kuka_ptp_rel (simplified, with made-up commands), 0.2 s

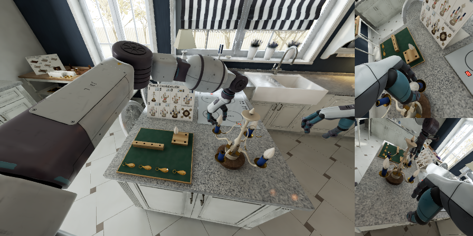R joints 79 70 -62 74 115 -81 -67, 665 -556 279, 0 -1 -100, 38 93 -1, 46, tips 21 25 153, 30 91 154, 6 92 154. L joints 109 8 -109 75 101 -87 165, 726 -111 228, 7 -42 -91, 16 -89 42, 30, tips 21 -32 154, 30 -84 155, 6 -82 155. Torso joints 555. Base. Head 13 40. Camera 129 19 696, 75 17 -64, 22 -98 0

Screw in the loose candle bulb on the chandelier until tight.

R: GRIP(46.3)
L: GRIP(12.8)
L: SET_thumb({thumb_x 1.9, thumb_y -18.5, thumb_z -4.8})
L: SET_index({index_x -0.9, index_y 13.9, index_z -2.6})
L: SET_middle({middle_x 0.0, middle_y 0.0, middle_z -1.6})
